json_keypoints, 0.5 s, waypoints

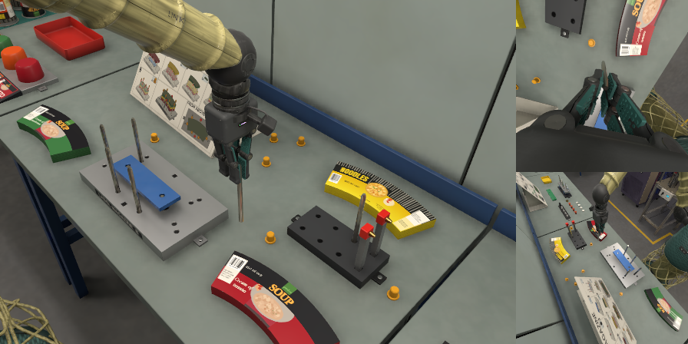R 682 -337 204, 0 0 -100, -98 -18 0, 9. Base. Camera 341 -927 784, 42 63 -65, 83 -55 1
{"arm": {"points": [681.2, -336.3, 323.9, 695.9, -334.1, 204.0, 667.5, -339.2, 203.9]}, "base": [0.0, 0.0, 0.000]}

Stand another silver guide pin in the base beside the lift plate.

{"arm": {"points": [582.7, -228.5, 328.4, 592.3, -226.6, 208.4, 572.6, -230.3, 208.4]}, "base": [-0.1, 0.0, 0.000]}
